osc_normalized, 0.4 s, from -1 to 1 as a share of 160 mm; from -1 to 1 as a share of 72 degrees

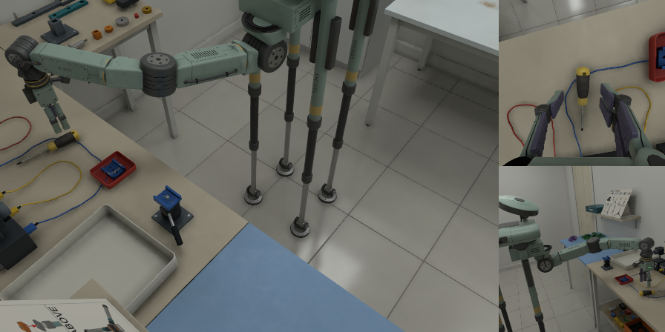R 768 -378 100, 0 0 -100, 23 97 0, 62. Base. Camera 1116 716 1025, -48 -43 -76, -65 76 -1

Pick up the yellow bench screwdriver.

[0.025, 0.006, -0.324, 0.000, 0.000, -0.008, -0.03, 0.000, 0.000, 0.000]
